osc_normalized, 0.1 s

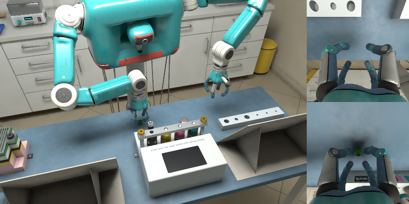R 270 -78 44, 0 0 -100, 81 59 0, 38, tips 0 -26 123, 26 0 123, 0 26 123, -26 0 123. L 338 279 130, 0 1 -100, 60 -80 0, 55, tips 0 34 123, 34 0 123, 0 -34 123, -34 0 124. Base. Camera 1054 -320 838, -71 28 -65, 39 92 -2

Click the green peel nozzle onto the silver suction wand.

[0.001, 0.005, -0.047, 0.000, 0.000, 0.000, 0.38, 0.000, 0.000, 0.000, 0.000, 0.000, 0.000, 0.000, 0.000, 0.000, 0.000, 0.000, 0.000, 0.000, 0.000, 0.000, 0.000, 0.000, 0.000, 0.13, 0.000, 0.000, 0.000, 0.000, 0.000, 0.000, 0.000, 0.000, 0.000, 0.000, 0.000, 0.000, 0.000, 0.000, 0.000]
